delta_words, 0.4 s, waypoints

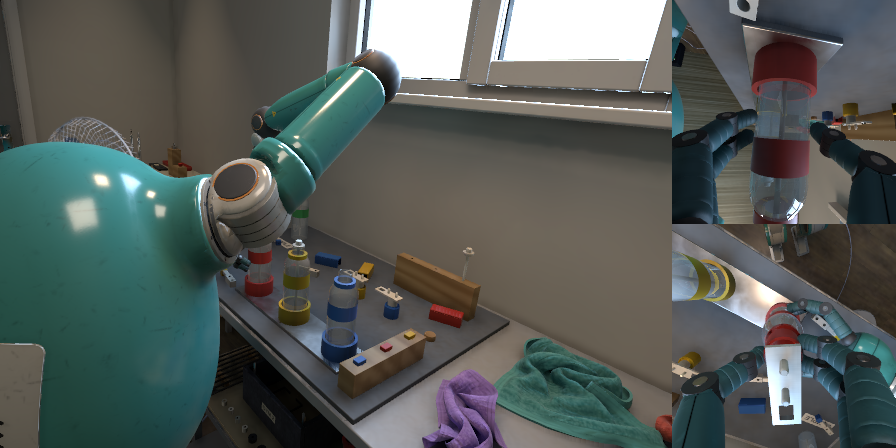R -157 306 920, -3 100 -3, -96 -2 29, 26, tips 0 -24 145, 12 21 146, -12 18 146. L -168 410 930, 65 54 -54, 64 1 77, 53, tips 0 35 145, 12 -34 147, -12 -38 147. Base. Camera 510, 2 31 95, 100 -8 0

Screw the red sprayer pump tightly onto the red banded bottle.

R left 2 away 1 ccw 37 close 15t500534483i500469484m500474488 L left 28 up 22 away 23 tipaway 0 open 23t500513500i500488500m500492500 B500500500
